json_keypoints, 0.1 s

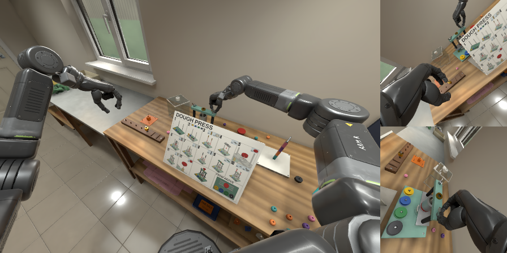R 626 -315 213, 7 -1 -100, 91 41 6, 3, tips 16 34 124, 17 59 125, 6 45 63, -10 43 56, -22 42 51. L 587 175 338, 0 0 -100, -58 82 0, 27, tips 15 -26 125, 24 -68 125, 6 -68 125, -10 -40 66, -21 -39 59. Base. Head -15 42. Camera 77 -23 638, 71 -19 -68, -26 -97 0
{"right": {"points": [617.7, -313.6, 332.3, 615.8, -319.2, 211.9, 636.7, -309.9, 213.4], "thumb": [16.4, 34.4, 124.1], "index": [16.5, 59.3, 125.4], "middle": [6.4, 45.3, 62.9], "ring": [-10.3, 42.8, 56.2], "little": [-22.0, 41.9, 50.7]}, "left": {"points": [587.1, 175.1, 458.1, 573.7, 194.2, 338.0, 600.8, 155.7, 338.1], "thumb": [14.5, -25.9, 124.9], "index": [23.6, -67.6, 125.4], "middle": [5.9, -68.3, 124.9], "ring": [-10.2, -40.0, 66.0], "little": [-21.2, -39.3, 59.3]}, "base": [0.0, 0.0, 0.000], "head": [-0.261, 0.734]}

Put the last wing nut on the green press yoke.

{"right": {"points": [617.3, -314.1, 330.8, 616.8, -319.2, 210.5, 635.0, -311.1, 211.8], "thumb": [16.5, 37.3, 122.9], "index": [16.5, 55.8, 124.4], "middle": [6.3, 45.3, 62.8], "ring": [-10.6, 42.3, 56.0], "little": [-21.3, 41.3, 50.7]}, "left": {"points": [587.2, 175.2, 458.0, 573.8, 194.2, 338.0, 600.8, 155.9, 338.1], "thumb": [14.6, -26.0, 124.9], "index": [23.7, -67.5, 125.4], "middle": [5.9, -68.4, 124.9], "ring": [-10.3, -39.9, 66.0], "little": [-21.5, -39.3, 58.6]}, "base": [0.1, 0.0, 0.000]}
